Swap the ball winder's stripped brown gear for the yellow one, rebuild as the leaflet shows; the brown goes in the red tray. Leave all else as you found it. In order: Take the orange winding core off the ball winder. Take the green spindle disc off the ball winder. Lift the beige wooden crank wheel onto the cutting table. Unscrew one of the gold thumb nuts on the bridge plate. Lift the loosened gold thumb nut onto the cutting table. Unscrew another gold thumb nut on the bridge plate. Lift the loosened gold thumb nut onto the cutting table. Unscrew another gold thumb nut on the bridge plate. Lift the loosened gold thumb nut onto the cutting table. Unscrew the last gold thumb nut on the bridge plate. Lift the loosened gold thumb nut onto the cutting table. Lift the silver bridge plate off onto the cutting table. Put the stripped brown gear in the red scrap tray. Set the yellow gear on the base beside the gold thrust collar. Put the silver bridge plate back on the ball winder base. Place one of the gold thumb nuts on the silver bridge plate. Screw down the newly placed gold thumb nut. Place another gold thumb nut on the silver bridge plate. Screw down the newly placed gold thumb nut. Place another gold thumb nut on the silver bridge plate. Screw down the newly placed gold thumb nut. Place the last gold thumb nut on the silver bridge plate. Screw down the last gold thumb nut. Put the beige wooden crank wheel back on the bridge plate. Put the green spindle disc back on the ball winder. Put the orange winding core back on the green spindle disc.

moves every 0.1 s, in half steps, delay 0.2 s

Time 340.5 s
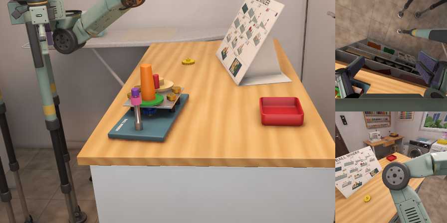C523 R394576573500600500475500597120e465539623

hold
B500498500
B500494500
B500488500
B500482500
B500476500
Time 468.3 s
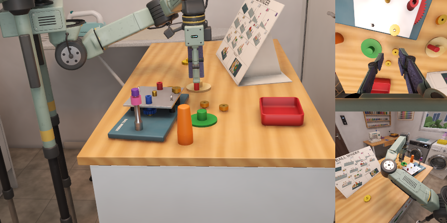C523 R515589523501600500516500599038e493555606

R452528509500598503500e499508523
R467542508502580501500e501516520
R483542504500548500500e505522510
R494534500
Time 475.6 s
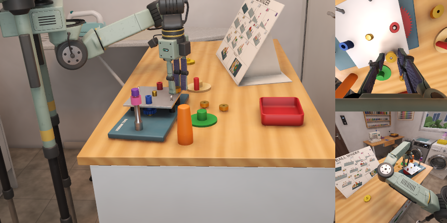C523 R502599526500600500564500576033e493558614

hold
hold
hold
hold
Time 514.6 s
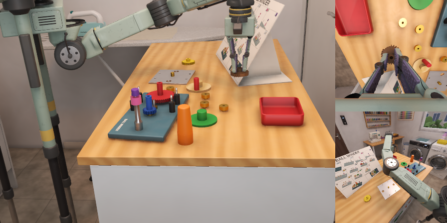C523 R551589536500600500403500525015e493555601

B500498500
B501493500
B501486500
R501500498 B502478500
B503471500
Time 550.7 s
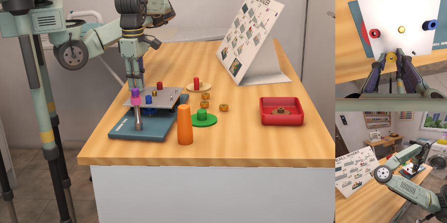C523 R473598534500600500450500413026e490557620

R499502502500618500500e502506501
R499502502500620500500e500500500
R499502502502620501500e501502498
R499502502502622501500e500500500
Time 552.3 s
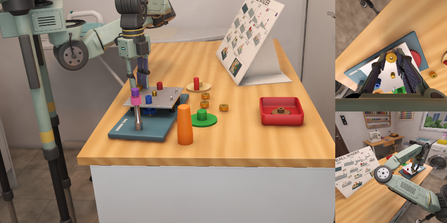C523 R472598534500600500580500560026e490558620

hold
R498500499500504500500
R498500499501492498500
R500500500500450500500
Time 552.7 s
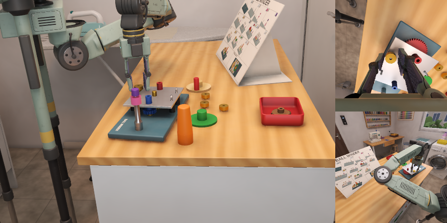C523 R473598534500600500597500522036e491559620

R500500500500406500500
R500500500500386500500
R500498500500380500500e481464510
R499500502500380500500e496492505
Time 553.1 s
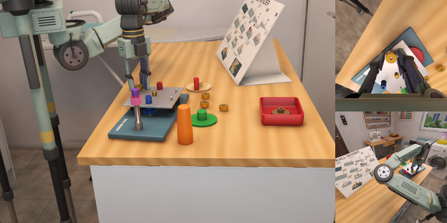C523 R472598534500600500577500564033e489554621

R502500501498378499500e497498503
R500500500498380499500e497496503
R500500500500378500500e500502500
R500500500500378500500e501502498
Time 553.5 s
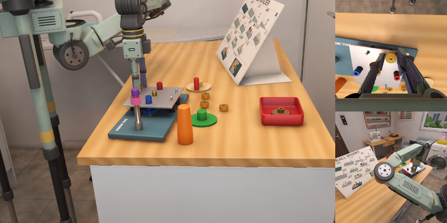C523 R473598534500600500500500600033e486549622

R500500500500380500500e497496500
R500500500500380500500e499496502
R500500500500380500500e502502501
R500500500500378500500e503506500
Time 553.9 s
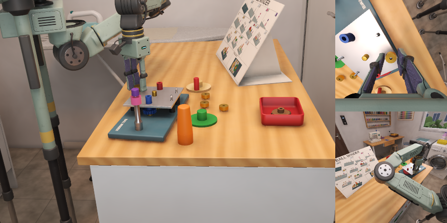C523 R472598534500600500422500562033e486548622

R500500500500378500500e500502500
R500500500500380500500e502502501
R500500500500380500500e503504500
R500500500500380500500e499496502
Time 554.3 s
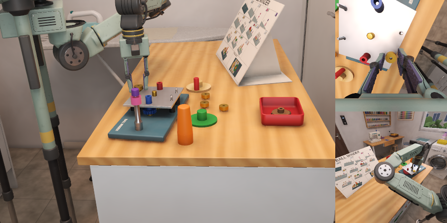C523 R472598534500600500403500477033e486549622

R500500500500378500500e497496500
R500500500501378498500e502502501
R500500500501380498500e500498500
R500500500500380500500e496494502
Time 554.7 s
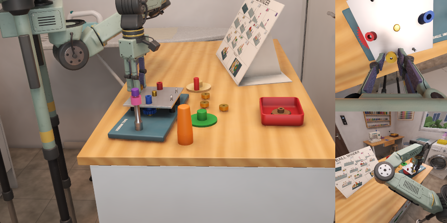C523 R472598534500600500457500410033e486548622

R500500500500382500500e499500502
R500500500500382500500e500500500
R500500500500386500486e499496502
R500500500500428500500
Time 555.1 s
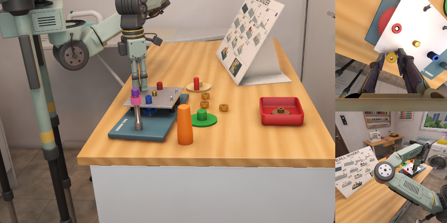C523 R472598534500600500542500409033e486548622

R500500500500474500500
hold
hold
hold
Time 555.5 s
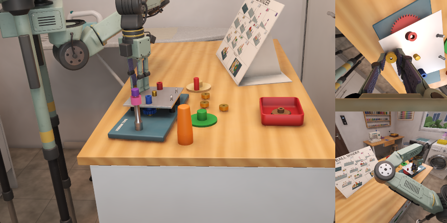C523 R472598534500600500577500436026e485547623

R500500500500508500492
R500500500500550500500e516530493
R500500500500596500500
R500500500500616500500e531564482
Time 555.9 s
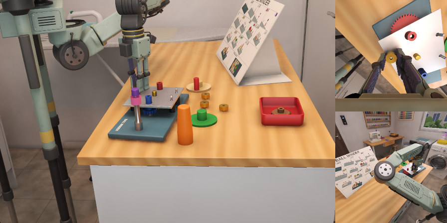C523 R472598534500600500572500431026e485547623

R500500500500622500500e518536489
R500500500500620500500e504508498
R500500500500622500500e503504500
R500500500500620500500e500500500
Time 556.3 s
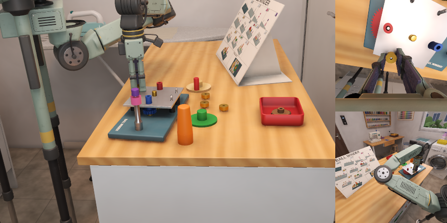C523 R472598534500600500495500400026e490557620

R500500500500620500500e497494503
R500500500500618500500e499500502
R500500500500620500500e500502500
R500500500500620500500e501504498
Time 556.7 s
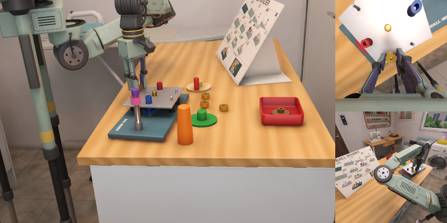C523 R472598534500600500419500441026e490557620

R500500500500620500500e503506497
R500500500500622500500e500500500
R499500502500622500500e497494500
R499500502500620500500e500500500
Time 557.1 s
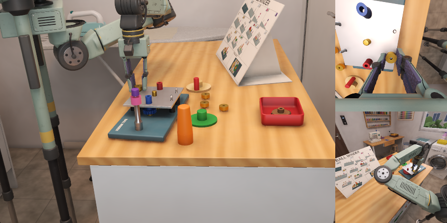C523 R472598534500600500403500526026e491558620

R500500500502620501500e500498500
R500500500500620500500e497494500
R500500500500620500500e499498502
R500500500501622498500e501502498
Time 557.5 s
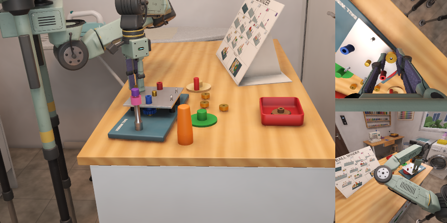C523 R472598534500600500459500591026e490558620

R499500502500620500500e501502498
R500500500500620500500e503504497
R500500500500622500500e500500500
R500500500500622500500e497494500
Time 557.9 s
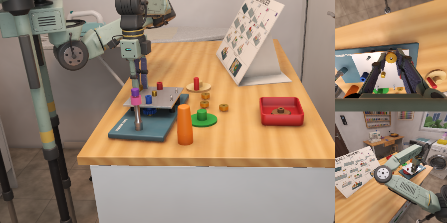C523 R472599534500600500544500590026e490558620

R500500500500614500500e501504498
R500500500500572500500
hold
hold
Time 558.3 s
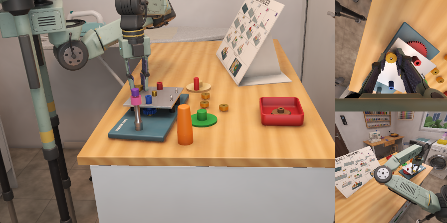C523 R472599534500600500596500526026e491558620

hold
R500500500500500500510
R500500500500500500507
hold
hold
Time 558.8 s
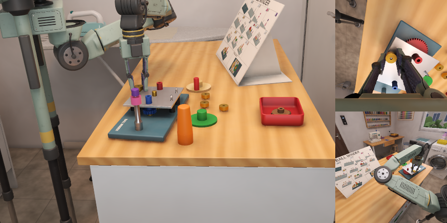C523 R472599534500600500598500522026e491559619

R500500500500474500500
R500500500500426500500
R499498502501390498500
R499498502500382500500
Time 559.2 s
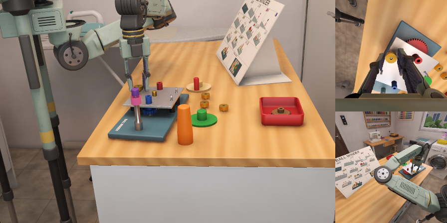C523 R472599534500600500596500529033e491558620

R500500500500380500500e484468510
R500500500500380500500e499498502
R501500498498378499500e503506500
R502500501498380499500e502506501
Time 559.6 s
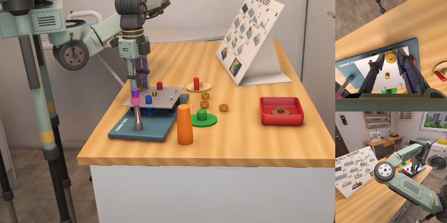C523 R472598534500600501543499590033e486548622

R500500500500378500500e502500501
R500500500500380500500e503504500
R500500500500378500500e503504500
R500500500500380500500e497496503
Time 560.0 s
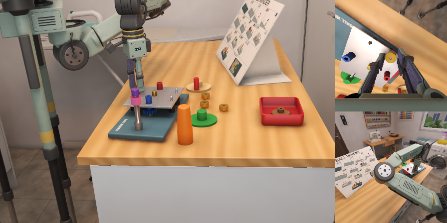C523 R472598534500600500457500590033e486549622

R500500500500378500500e499498502
R500500500500380500500e502504501
R500500500498378499500e499498502
R500500500500378500500e496494502
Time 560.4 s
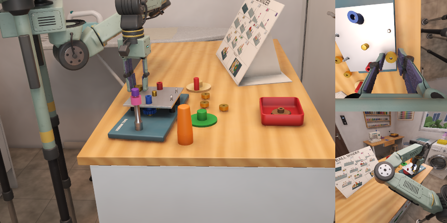C523 R472598534500600500403500523033e486549622

R500500500500378500500e500500500
R500500500500380500500e500500500
R500500500500382500500e500500500
R500500500500380500500e501504498
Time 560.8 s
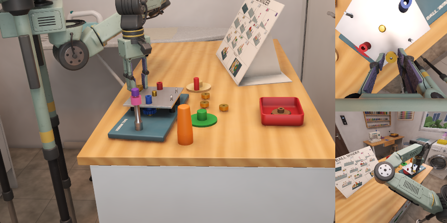C523 R472598534500600500422500437033e486549622

R500500500500380500500e504508498
R500500500500380500500e501502498
R500500500500378500500e496492499
R500500500500378500500e490482502
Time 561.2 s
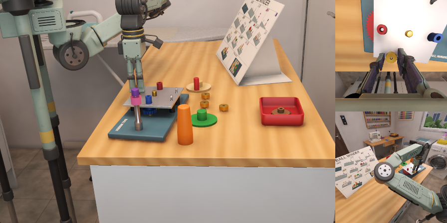C523 R472598534500600500499500400033e486549622

R500500500500406500486e497496500
R500500500500452500500
hold
hold
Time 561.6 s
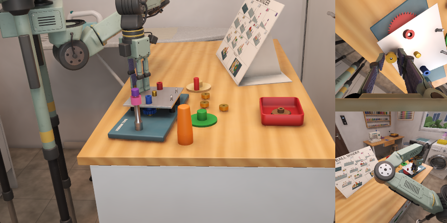C523 R472598534500600500573500432032e485547623

hold
R500500500500502500492
hold
hold
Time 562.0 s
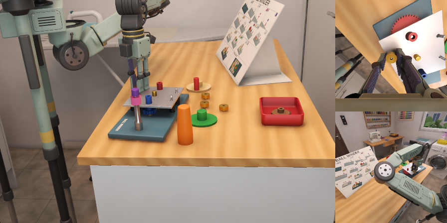C523 R472599534500600500577500436026e485548623

R500500500500526500500
R500500500500574500504e523542488
R500500500500608500500
R500500500500618500500e520540489
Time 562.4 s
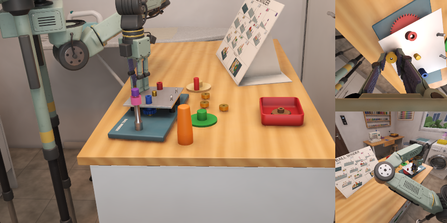C523 R472599534500600500571500430025e486549622

R500498500500618500500e508518494
R500500500500618500500e503506497
R500500500500620500500e501502498
R500498500500622500500e503504497
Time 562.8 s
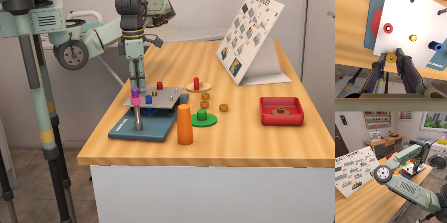C523 R473599534500600500496500400025e490557620

R500498500500622500500e500500500
R499498502500620500500e496494502
R499498502500620500500e498498499
R499498502500622500500e500500500
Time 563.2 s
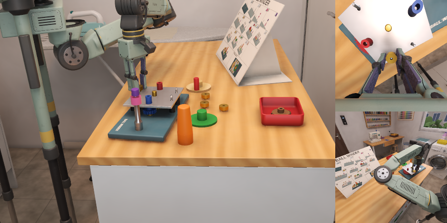C523 R473599534500600500420500441025e491558620

R499498502500620500500e497494500
R499498502500622500500e497494500
R499498502500620500500e500500497
R499498502500620500500e500500497
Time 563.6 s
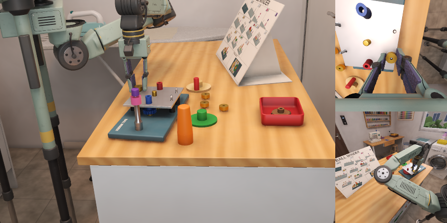C523 R473599533500600500403500526025e490557620

R499498502500622500500e501504498
R499498502501618498500e501502498
R500498503501620498500e497494500
R500498503500622500500e497494500
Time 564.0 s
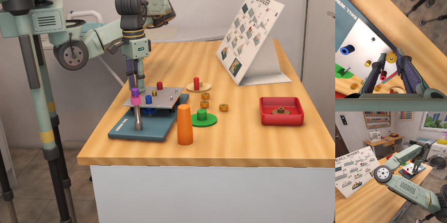C523 R472599533500600500460500591025e491558620

R500498503500622500500e500500500
R500498503500620500500e497494500
R502498501500620500500e500502500
R502498501501620498500e503506497
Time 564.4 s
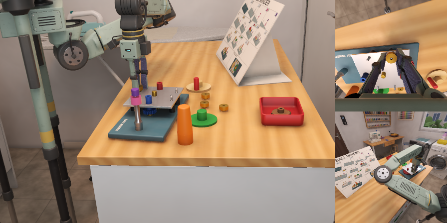C523 R472599533500600500546500589025e491558620

R502498501501594498510e505510494
R502498501500546500507
hold
hold
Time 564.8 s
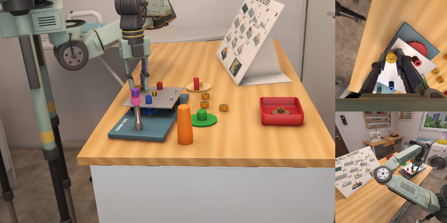C523 R472599534500600500596500527026e491559619

R500500500501472498500
R500500500501426498500
R498500499500392500500
R500500500500380500500
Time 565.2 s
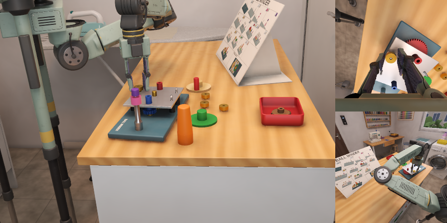C523 R473599534500600500596500529033e491559620

R500500500500378500500e482466508
R500500500497380500500e497498503
R500500500497382500500e503510503
R500500500500382500500e497496503
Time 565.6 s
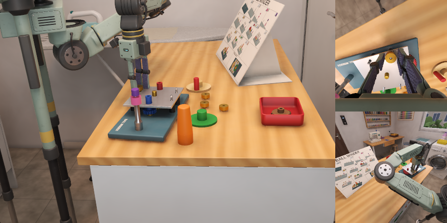C523 R472599534500600501541499591033e486548622

R500500500500380500500e497496500
R500500500500380500500e501502498
R500500500500378500500e499498502
R500500500500378500500e499496502
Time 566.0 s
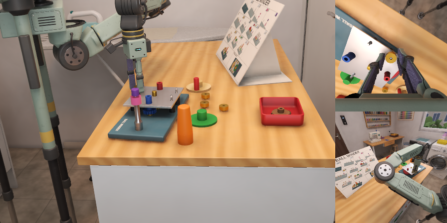C523 R472599534500600500456500590033e486549622

R500500500500382500500e502502501
R500500500500380500500e506510500
R500500500500380500500e501504498
R500500500500378500500e499498502
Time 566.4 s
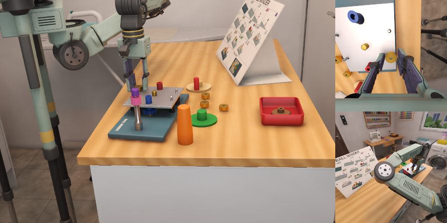C523 R472599534500600500402500522033e486548622

R500500500500380500500e500502500
R500500500500380500500e500502500
R500500500501380498500e499496502
R500498500501378498500e500498500
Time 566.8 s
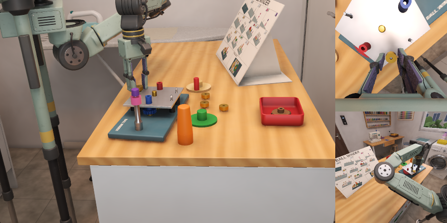C523 R472599534500600500422500438033e486549622

R500500500500380500500e502502501
R500500500500380500500e497496503
R500500500500380500500e499496502
R500500500500380500500e489482504
